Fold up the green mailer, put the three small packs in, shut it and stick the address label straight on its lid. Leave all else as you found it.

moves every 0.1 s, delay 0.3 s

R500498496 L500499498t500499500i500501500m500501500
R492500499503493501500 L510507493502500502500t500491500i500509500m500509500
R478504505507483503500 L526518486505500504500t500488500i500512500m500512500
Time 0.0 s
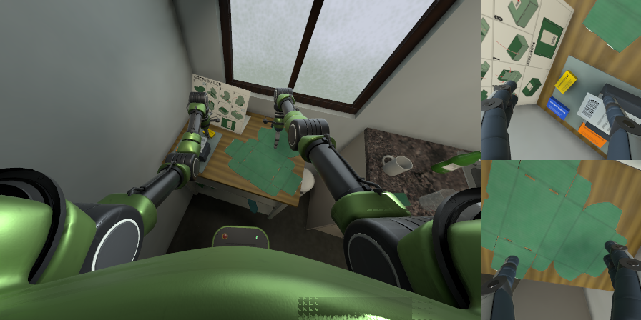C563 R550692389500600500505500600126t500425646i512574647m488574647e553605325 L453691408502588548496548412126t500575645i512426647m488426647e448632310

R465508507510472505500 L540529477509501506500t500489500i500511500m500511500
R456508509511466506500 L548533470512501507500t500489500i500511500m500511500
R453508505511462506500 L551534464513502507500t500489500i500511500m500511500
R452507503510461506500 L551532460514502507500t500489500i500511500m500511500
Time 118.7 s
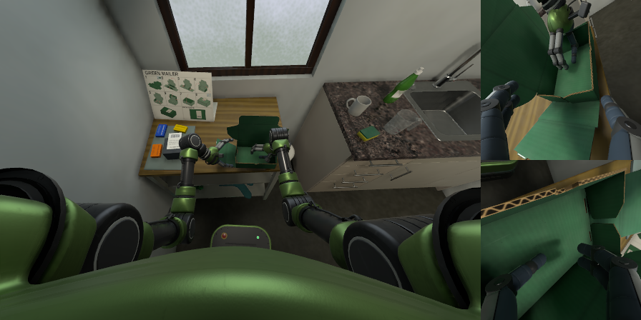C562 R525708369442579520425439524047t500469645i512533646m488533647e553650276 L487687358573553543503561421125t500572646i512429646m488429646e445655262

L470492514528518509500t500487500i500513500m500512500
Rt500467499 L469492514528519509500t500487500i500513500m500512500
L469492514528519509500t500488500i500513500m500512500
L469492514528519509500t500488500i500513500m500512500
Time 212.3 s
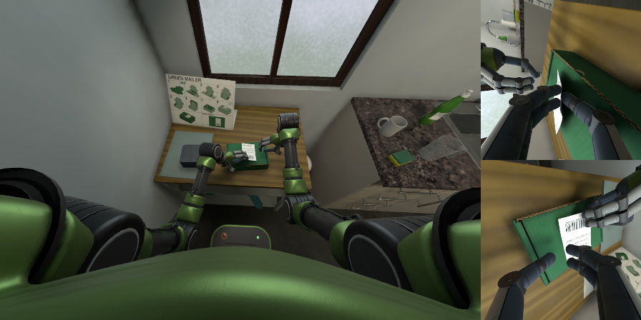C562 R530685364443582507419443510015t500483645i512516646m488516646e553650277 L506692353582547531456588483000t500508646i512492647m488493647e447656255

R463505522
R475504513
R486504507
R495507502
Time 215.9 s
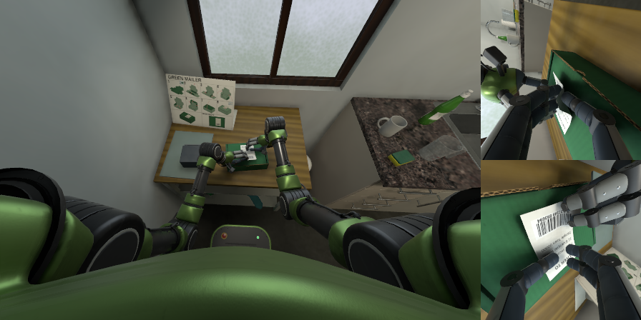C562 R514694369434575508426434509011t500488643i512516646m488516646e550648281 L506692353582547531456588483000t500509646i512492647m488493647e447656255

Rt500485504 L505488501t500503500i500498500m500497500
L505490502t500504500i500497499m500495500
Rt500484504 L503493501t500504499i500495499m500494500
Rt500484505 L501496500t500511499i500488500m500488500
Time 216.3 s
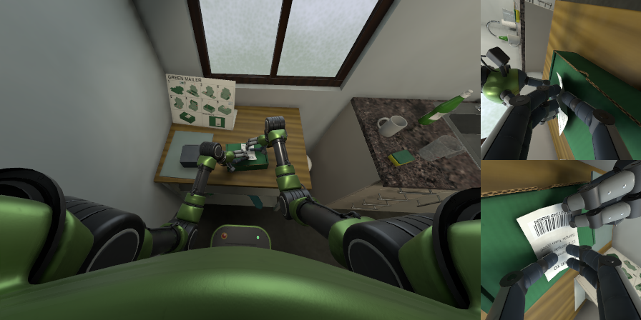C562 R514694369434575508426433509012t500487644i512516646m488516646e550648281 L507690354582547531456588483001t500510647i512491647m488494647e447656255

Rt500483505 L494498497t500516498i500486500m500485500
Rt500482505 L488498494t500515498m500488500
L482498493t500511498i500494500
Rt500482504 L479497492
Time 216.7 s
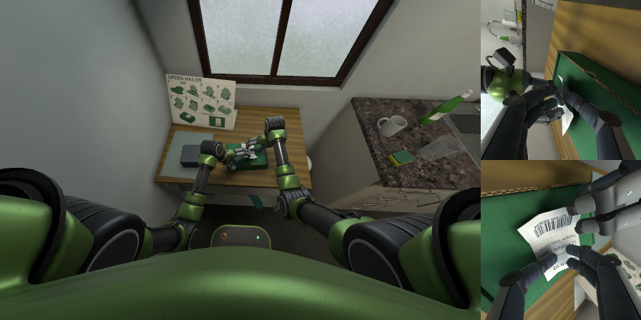C562 R514693369434575508426433509013t500486644i512516646m488516646e550648281 L508688354582547531456588483017t500519646i512484646m488485646e447656257

Rt500481504 L475493490t500501498
L474489490t500498499
Rt500480505 L479490491t500496499
Rt500479505 L486493494t500495500
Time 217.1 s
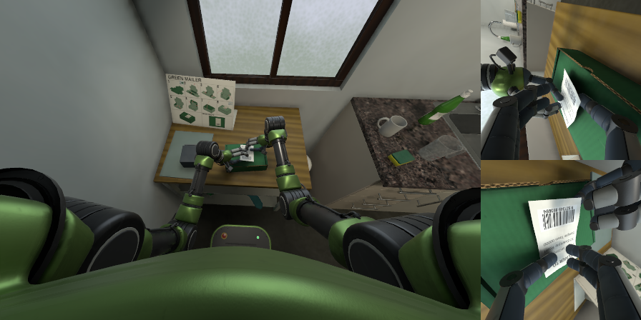C562 R514693369434574508426433509013t500486645i512516646m488516646e550648281 L503687353583547532456588484040t500533645i512476646m488476646e446656254

Rt500478505 Lt500494500
Rt500478505 Lt500494500
R501506499500501500500t500477505 Lt500494500
Lt500495500
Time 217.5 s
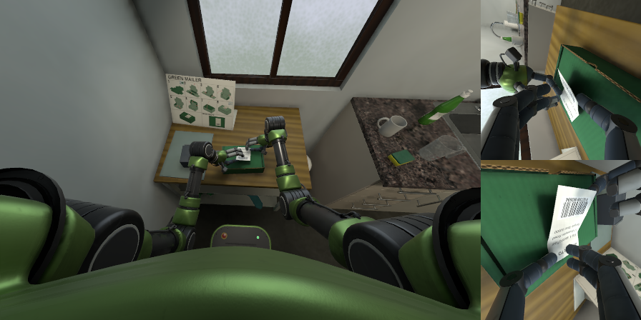C562 R514693369434574508426433509013t500486645i512516646m488516646e550648281 L498685351583546532456589484037t500531645i512476646m488476646e446656252

Rt500476504
Lt500496499
Lt500498499
Rt500476504 Lt500501500
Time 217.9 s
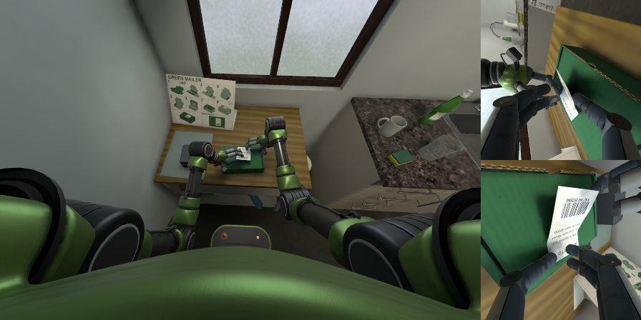C562 R514693369433574509427433509013t500485645i512516646m488516646e550648281 L497685351583547532456588484033t500526646i512476646m488476646e446656252

L501500500
L506502500
Rt500476504 L510504499
Rt500475505 L514506498
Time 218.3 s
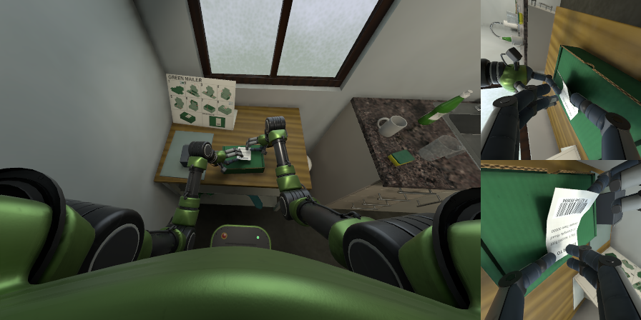C562 R514693370433574509427433509015t500484645i512516646m488516646e550648281 L497685351583547531456588484031t500524645i512476646m488476646e446656252

R501506499 L515506497
R499505499 L512505497
R497504499
R495503500
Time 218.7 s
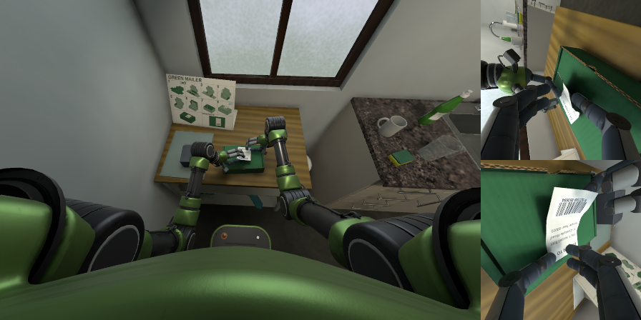C562 R514693370433574509427433509015t500484645i512516646m488516646e550648281 L500686351582547531456588484032t500525645i512476646m488476646e446656252

R493501500t500476504
R491496500
R489492500t500479503 L500500500
R490493500t500482502
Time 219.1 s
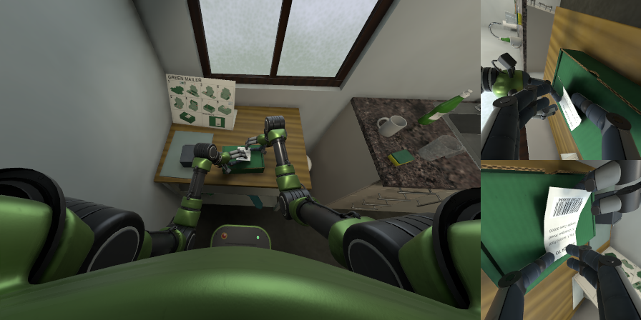C562 R513692370434574509426433509018t500481646i512516646m488516646e550648282 L502687350582547531456588484032t500525645i512476646m488476646e446656252

Rt500485502
Rt500489500
Rt500493500
Rt500496500
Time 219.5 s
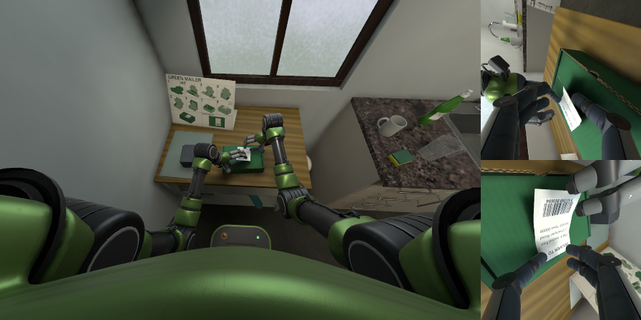C562 R511689370434575509426433510030t500469648i512516646m488516646e549647282 L502687350582547531456588483032t500525645i512476646m488476646e446656251

Rt500499501
Rt500502500
Rt500504500
Rt500505500
Rt500506499
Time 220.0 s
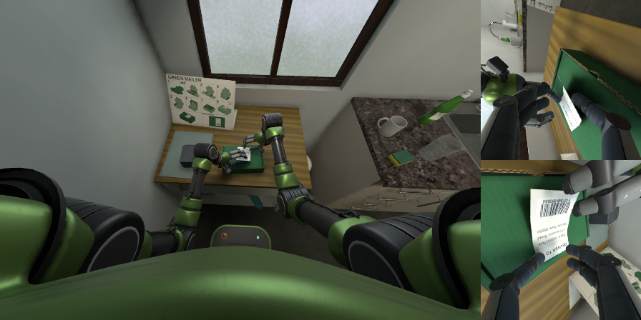C562 R510689370434575509426433510032t500467648i512516646m488516646e548647282 L502687350582547531456588483032t500525645i512476646m488476646e446656251

R500499498t500511498
R503495498t500511497
R506491497
R507488497
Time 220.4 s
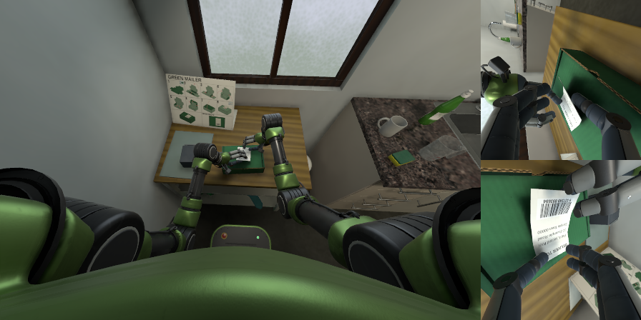C563 R510690369434574509426433510026t500473648i512516646m488516646e548647282 L502687349582547531456588483032t500525645i512476646m488476646e446656251

R508488496
R506491497
hold
hold
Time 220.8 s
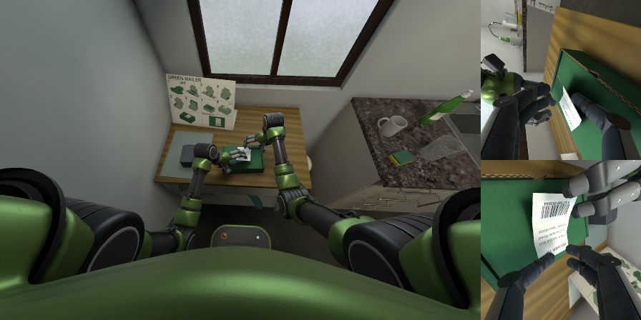C563 R511687369434574509426433510016t500482645i512516646m488516646e549647281 L502687349582547531456588483032t500525645i512476646m488476646e446656251

hold
R500499499
hold
R502499497 Lt500497500i500504500m500504500
R514500488500500498500 L499501499t500496500i500505500m500505500
R529501476500501495500 L497504500t500496500
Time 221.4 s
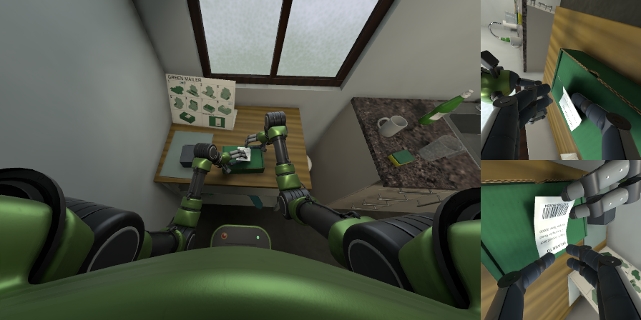C563 R513686368434574509426433510016t500483645i512516646m488516646e549648281 L502687349582547531456588483032t500525645i512476646m488476646e446656251

R541501467499501493500 L496505500t500496500i500505500m500505500
R546502462499502493500 L495506500t500496500i500505500m500505500
R547503461499502493500 L495506499t500496500i500505500m500505500
R545505463499502493500 L495506500t500500501i500501500m500501500
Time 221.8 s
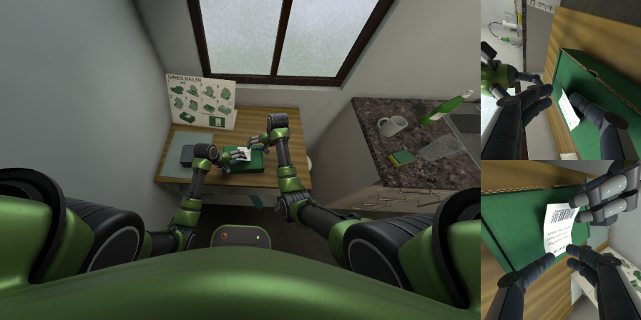C563 R517686365436576509425435510016t500483645i512516646m488516646e550649278 L501688349582547531456588483024t500521645i512480646m488480646e446656251

R534509470 L495506500t500499500i500501500m500501500
R522514479 L495506500t500498500i500501500m500501500
R510518487499500498500
R502520493 L498503500
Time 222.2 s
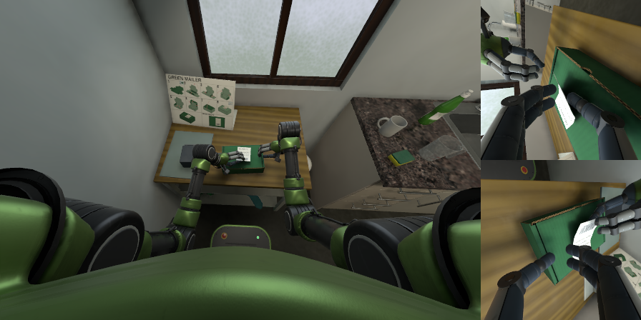C562 R532687354442581510420441512016t500483645i512516646m488516646e554653268 L500690350582547531456588483017t500518646i512484647m488484647e446656251

R498521496 Lt500500501
R495520497 Lt500499500
R493515498
R492511499
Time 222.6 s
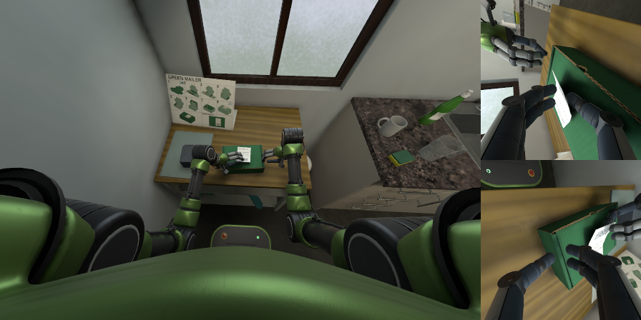C562 R535692350443582509419443513016t500483645i512516646m488516646e555654262 L499691350582547531456588483014t500516645i512485646m488485646e445656251

R493506499
hold
hold
hold
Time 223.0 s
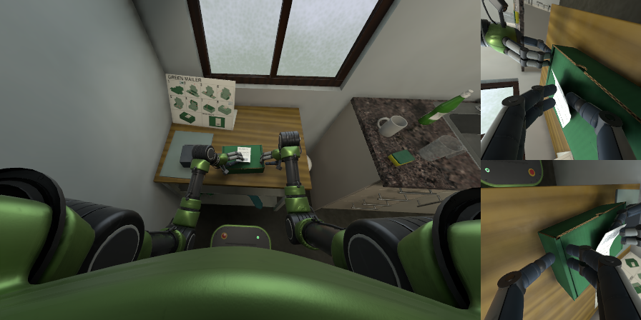C562 R533697349444582509419443513016t500483645i512516646m488516646e554654261 L499691350582547531456588483013t500516645i512485646m488485646e445656251

hold
Lt500496500i500504500m500504500
Lt500495500i500505500m500505500
hold
Lt500495500i500505500m500505500
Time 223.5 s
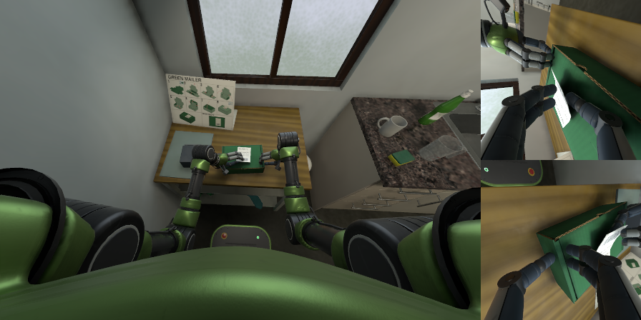C563 R533698349444582509419443513016t500483645i512516646m488516646e554654261 L499691350582547531456588483013t500515645i512485646m488485646e446656251

Lt500495500i500505500m500505500
Lt500495500i500505500m500505500
Lt500499500i500501500m500501500
Lt500499499i500501499m500500499
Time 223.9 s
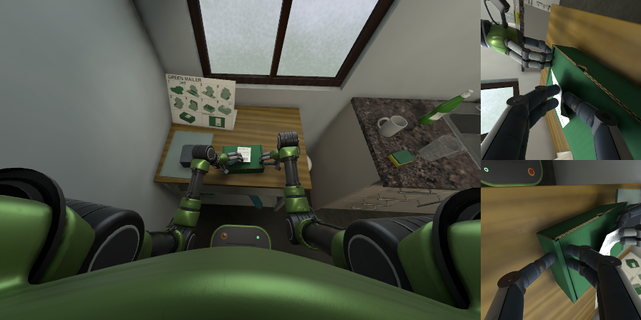C563 R533698349444582509419443513016t500483645i512516646m488516646e554654261 L499691350582547531456588483002t500510645i512491647m488491647e446656251

hold
Lt500496499i500503499m500502500
Lm500502500
Lt500497499
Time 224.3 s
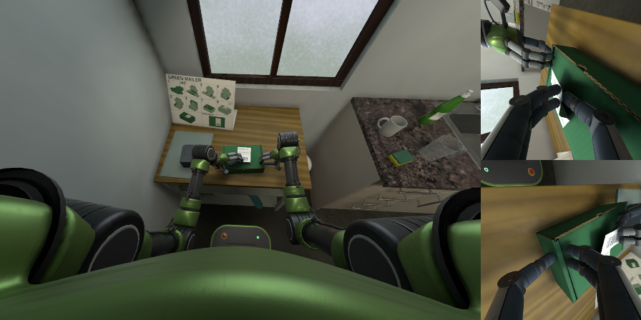C563 R533698349444582509419443513016t500483645i512516646m488516646e554654261 L499691350582547531456588483000t500509646i512492647m488492647e445656251

hold
L501499498500498500500
L502499497500496500500m500502499
L504499497500494500500
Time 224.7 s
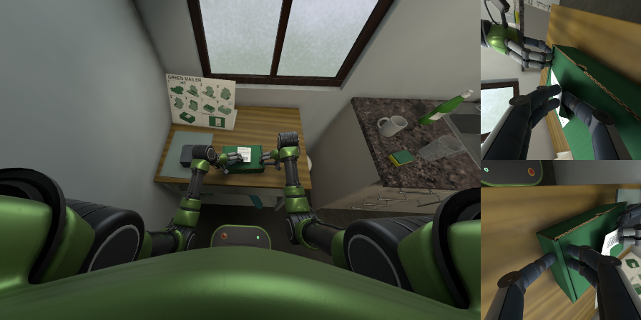C563 R533698349444582509419443513016t500483645i512516646m488516646e554654261 L499691350582547531456588483000t500508646i512492647m488492647e446656251

L505499497500493500500
L505499497500492500500
Rt500501500 L504500497500492500500
L503500497
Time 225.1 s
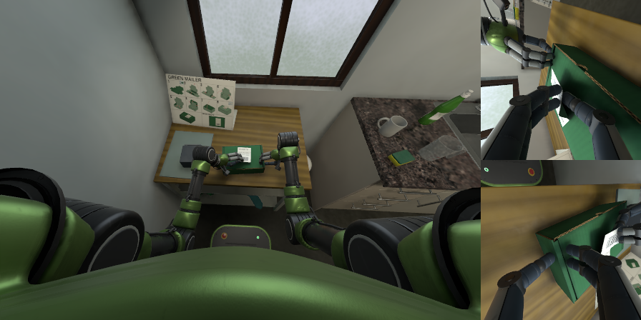C563 R533698349444582509419443513016t500482645i512516646m488516646e554654261 L499691350581547535457588481000t500508646i512492647m488493647e445656249

hold
hold
hold
hold
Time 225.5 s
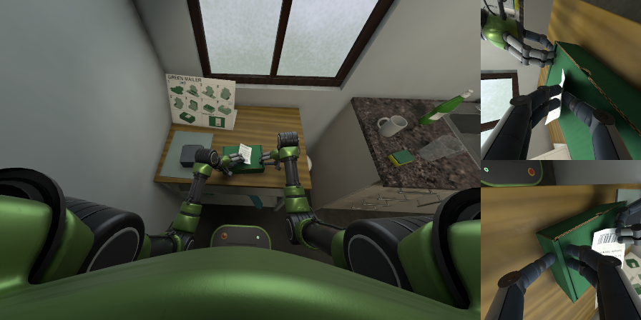C562 R533698349444582509419443513016t500483645i512516646m488516646e554654261 L501691349578547541458588478000t500508645i512493647m488493647e445656247

R501498499 L500496498501498500500
R503496499 L499493497501496500500
R504495499500499500500 L499493496500494500500
R504493499 L499495495500493500500
R503487501 L499498495500492500500
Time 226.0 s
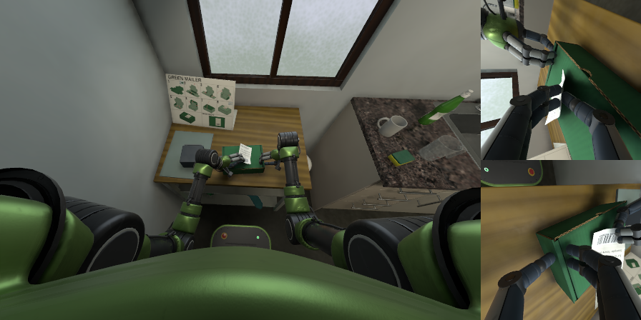C563 R533698349444582509419443513016t500483645i512516646m488516646e554654261 L501691349578547541458588478000t500508645i512493647m488493647e445656246

R501480503 L500499495500492500500
R495475508 L500501495500493500500
R488475512 L500503496500495500500
R479477518 L499504497500496500500
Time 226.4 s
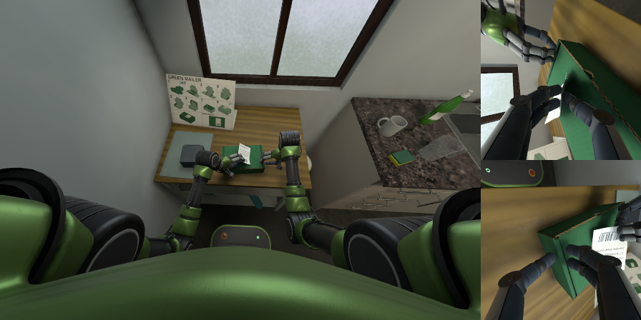C562 R534696349444582508419443512016t500483645i512516646m488516646e554654262 L500690348575547547460588475000t500508645i512493647m488493647e444656244

R475480520 L500504498500497500500
R479486516 L500503498
R487491509 L500502498
hold
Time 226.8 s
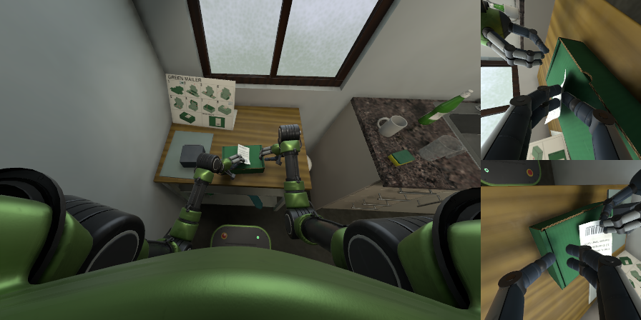C562 R531689353444582508419443512016t500483645i512516646m488516646e554653266 L500690348572547551461588473000t500508645i512493647m488493647e443656241

hold
hold
hold
R485501511
